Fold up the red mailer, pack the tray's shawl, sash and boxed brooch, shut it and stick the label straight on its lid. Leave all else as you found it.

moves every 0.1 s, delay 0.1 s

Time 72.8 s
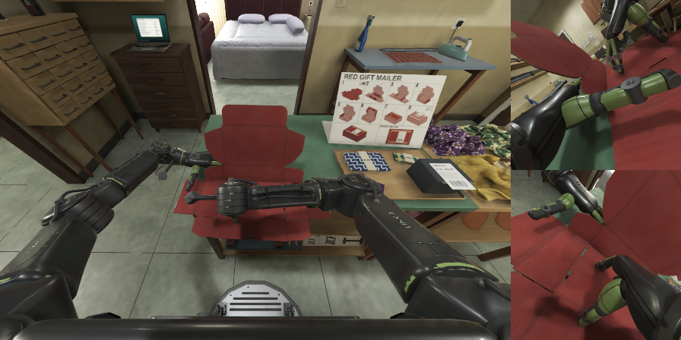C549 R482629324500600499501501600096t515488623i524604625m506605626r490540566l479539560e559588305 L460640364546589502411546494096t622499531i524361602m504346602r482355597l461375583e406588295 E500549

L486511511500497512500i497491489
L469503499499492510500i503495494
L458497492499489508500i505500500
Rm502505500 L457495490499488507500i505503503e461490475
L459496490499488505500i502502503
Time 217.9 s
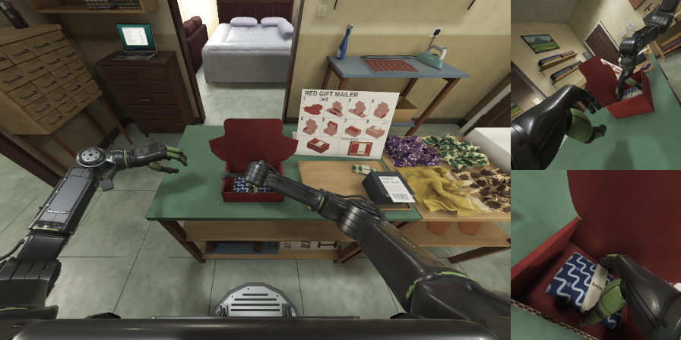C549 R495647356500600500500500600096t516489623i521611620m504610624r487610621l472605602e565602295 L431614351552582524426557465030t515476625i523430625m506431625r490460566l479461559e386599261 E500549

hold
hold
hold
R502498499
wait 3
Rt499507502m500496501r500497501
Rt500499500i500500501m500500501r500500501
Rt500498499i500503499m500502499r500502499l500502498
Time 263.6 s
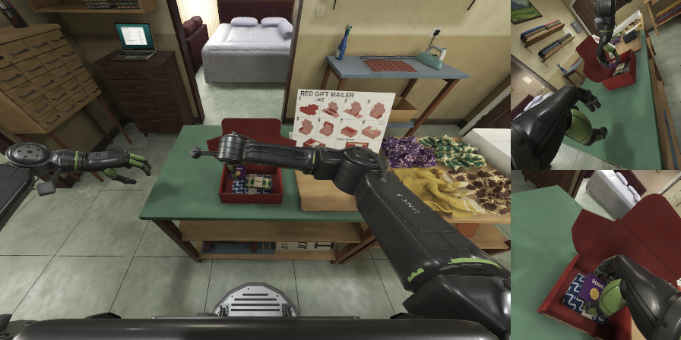C549 R481620353500600499502501600051t515512624i521577625m504578625r487578621l472590609e556573311 L403612338528595516418532452040t515481625i524426625m506425625r490460566l479461560e371581248 E500549

R494517508
R495523505
R499525501
R502525499
R502524499501500501500
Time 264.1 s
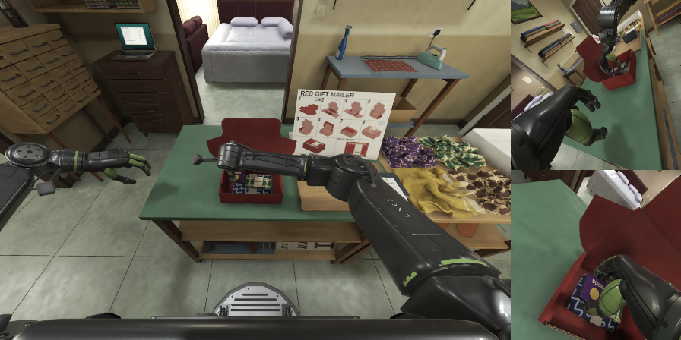C549 R479633355500600499502501600051t515512624i521577625m504578625r487578621l472590609e553579309 L403612338528595516418532452040t515481625i524426625m506425625r490460566l479461560e372581248 E500549

R501519499
R501514499e497505498
R501511499e497502499
R501510499t499512499r501499500
hold
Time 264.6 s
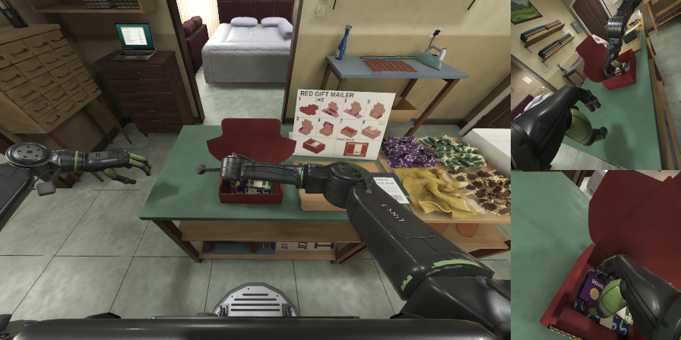C549 R479641355500600500502500600051t515512624i521577625m504578625r487578621l472590609e553582307 L403612338528595516418532452040t515481625i524426625m506425625r490460566l479461560e372581248 E500549

R501501499
hold
hold
Rt500506500i500497500m500498500r500499500 L513497506500493501500
R501498499t501500500i500500501m500499500r499500500 L526495514499487501500
Rt500498500i500502500m500502500r500502500l500502499 L531495517498485502500
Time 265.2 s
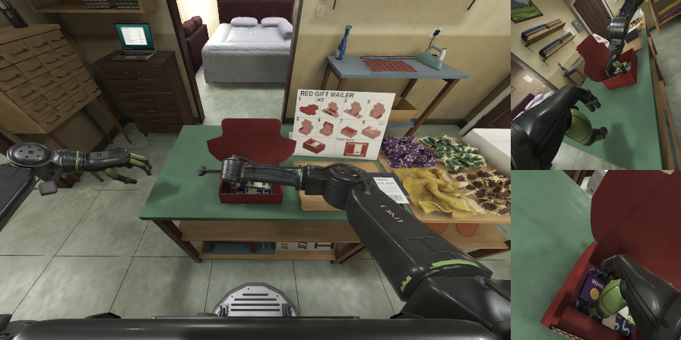C549 R479642355500600500502500600052t515511624i521577625m504578625r488578622l472590609e553583307 L407612340526595517421531447040t515481625i524426625m506425625r490460566l479461560e372581248 E500549

Rt500496500i500504500m500504500r500505500l500504498 L531494518499484502500
Rt500490500i500512500m500513500r500512500l500508497 L531494518499484502500
R501497499t500492500i500512500r500512500l500507497 L531495517499484501500
R501492499t500496500r500508500l499504499 L531495517499484501500
R501486499l499499501 L529495516499485501500
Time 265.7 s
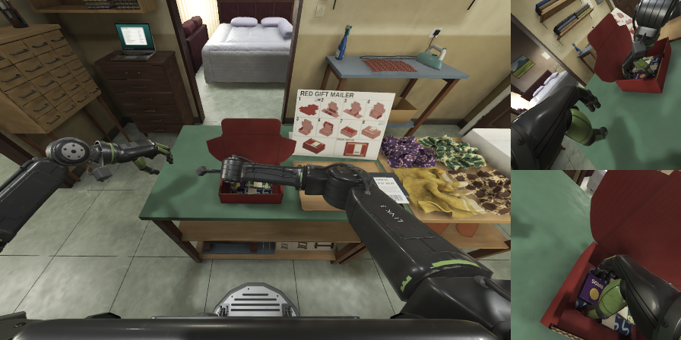C549 R479641355500600500502500600073t515502624i521590626m504590625r488590622l473595607e553582308 L422610350517596520439527425040t515481625i524426625m506425625r490460566l479461560e374583255 E500549

R501484499 L519495510500490501500
R501482498l500498501
R500468496
R500457494
R501470495e501484505
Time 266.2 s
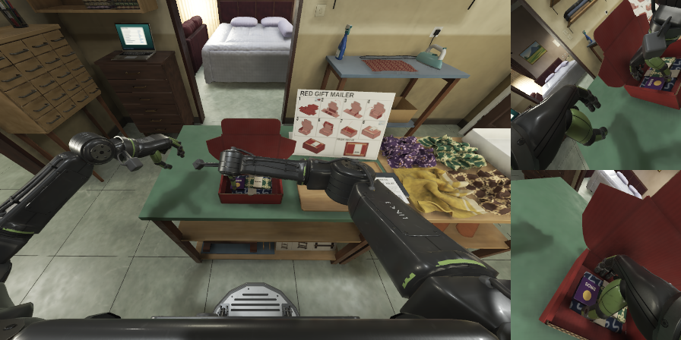C549 R478629354500600500502500600074t515502625i521591625m504591625r488592622l472593608e554576309 L428609354514597522448526419040t515481625i524426625m506425625r490460566l479461560e376584258 E500549

R501489497
hold
hold
hold
hold
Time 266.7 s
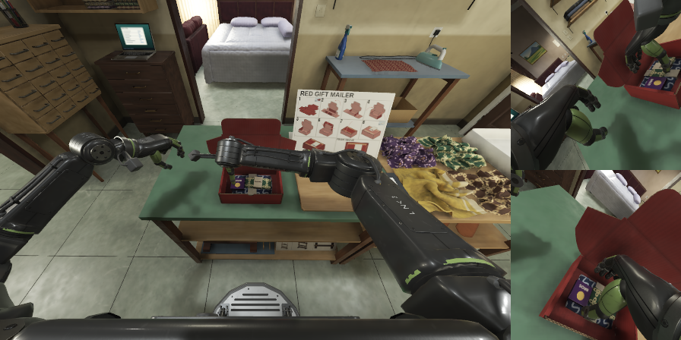C549 R478624354500600500502500600074t515502625i521591625m504591625r488592622l472593608e554574310 L428609354514597522448526419040t515481625i524426625m506425625r490460566l479461560e376584258 E500549

hold
L500499499
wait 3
Ri500501500
Rt500497500i501504500m500503500r500493499l500499500
Rt500491500i502509500m501508500r500474492l502481503
Rt500488499i502509500m501512500r501455470l506455491
